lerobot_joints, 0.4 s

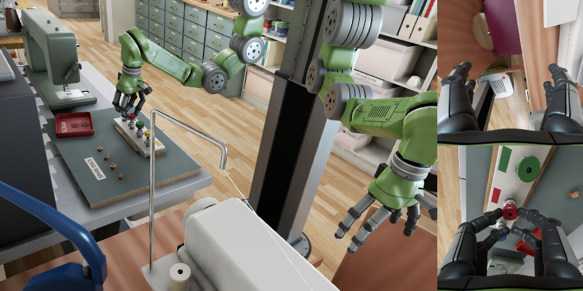R joints 12 -8 46 84 101 160 74, 471 -308 100, 4 -13 -99, 94 34 0, 21, tips 18 -18 146, 18 19 147, -18 9 143, -18 -8 143. L joints 53 -17 94 39 114 155 -135, 333 527 181, 0 0 -100, 96 -28 0, 126, tips 18 74 147, 18 -74 147, -18 -74 147, -18 74 147. Torso joints 672. Base. Camera 904 659 625, -58 -63 -52, -78 62 12
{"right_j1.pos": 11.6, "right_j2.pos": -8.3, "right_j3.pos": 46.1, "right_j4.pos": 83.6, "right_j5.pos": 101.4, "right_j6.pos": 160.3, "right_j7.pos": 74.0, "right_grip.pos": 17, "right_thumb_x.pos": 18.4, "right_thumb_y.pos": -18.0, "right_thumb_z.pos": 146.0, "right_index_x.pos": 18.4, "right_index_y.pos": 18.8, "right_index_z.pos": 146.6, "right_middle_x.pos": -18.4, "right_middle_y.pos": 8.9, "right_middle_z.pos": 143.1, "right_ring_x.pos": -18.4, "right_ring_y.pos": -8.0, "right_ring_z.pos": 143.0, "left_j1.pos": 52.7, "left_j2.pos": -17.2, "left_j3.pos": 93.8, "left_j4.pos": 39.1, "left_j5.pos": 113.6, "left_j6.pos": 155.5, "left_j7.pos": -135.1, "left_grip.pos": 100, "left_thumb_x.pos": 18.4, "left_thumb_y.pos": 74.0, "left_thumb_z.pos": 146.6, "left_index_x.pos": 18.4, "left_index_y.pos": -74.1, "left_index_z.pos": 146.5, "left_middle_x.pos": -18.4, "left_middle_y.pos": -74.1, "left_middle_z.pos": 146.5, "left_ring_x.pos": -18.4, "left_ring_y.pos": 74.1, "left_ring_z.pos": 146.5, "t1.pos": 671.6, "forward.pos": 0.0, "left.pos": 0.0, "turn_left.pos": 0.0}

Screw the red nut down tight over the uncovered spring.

{"right_j1.pos": 11.4, "right_j2.pos": -12.8, "right_j3.pos": 60.3, "right_j4.pos": 68.7, "right_j5.pos": 95.8, "right_j6.pos": 165.4, "right_j7.pos": 119.5, "right_grip.pos": 4, "right_thumb_x.pos": 18.4, "right_thumb_y.pos": -11.8, "right_thumb_z.pos": 144.2, "right_index_x.pos": 18.4, "right_index_y.pos": 6.6, "right_index_z.pos": 142.8, "right_middle_x.pos": -18.4, "right_middle_y.pos": 8.2, "right_middle_z.pos": 143.6, "right_ring_x.pos": -18.4, "right_ring_y.pos": -7.7, "right_ring_z.pos": 143.6, "left_j1.pos": 52.7, "left_j2.pos": -17.2, "left_j3.pos": 93.9, "left_j4.pos": 39.0, "left_j5.pos": 113.6, "left_j6.pos": 155.5, "left_j7.pos": -135.2, "left_grip.pos": 100, "left_thumb_x.pos": 18.4, "left_thumb_y.pos": 74.0, "left_thumb_z.pos": 146.6, "left_index_x.pos": 18.4, "left_index_y.pos": -74.1, "left_index_z.pos": 146.5, "left_middle_x.pos": -18.4, "left_middle_y.pos": -74.1, "left_middle_z.pos": 146.5, "left_ring_x.pos": -18.4, "left_ring_y.pos": 74.1, "left_ring_z.pos": 146.5, "t1.pos": 671.5, "forward.pos": 0.2, "left.pos": 0.0, "turn_left.pos": 0.0}
